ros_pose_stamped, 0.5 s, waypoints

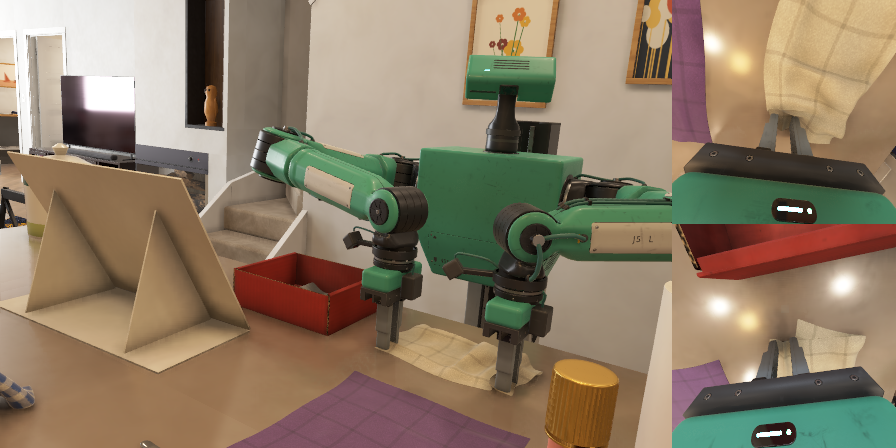R 585 30 934, 0 0 -100, -100 1 0, 18. L 593 226 934, 0 0 -100, -100 1 0, 18. Base. Camera 1329 427 1286, -81 -55 -20, -57 82 6
right_pose: {position: {x: 0.5851, y: 0.0304, z: 0.9338}, orientation: {x: -0.704, y: 0.710, z: -0.002, w: 0.002}}
right_gripper: {position: 0.0177}
left_pose: {position: {x: 0.5929, y: 0.2258, z: 0.9338}, orientation: {x: -0.703, y: 0.711, z: -0.001, w: 0.001}}
left_gripper: {position: 0.0181}
base: {forward: 0.0000, left: 0.0000, turn_left: 0.000}

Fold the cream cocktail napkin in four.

right_pose: {position: {x: 0.5799, y: 0.0304, z: 0.9288}, orientation: {x: -0.704, y: 0.710, z: -0.001, w: 0.001}}
right_gripper: {position: 0.0104}
left_pose: {position: {x: 0.5873, y: 0.2260, z: 0.9288}, orientation: {x: -0.703, y: 0.711, z: -0.002, w: 0.002}}
left_gripper: {position: 0.0099}
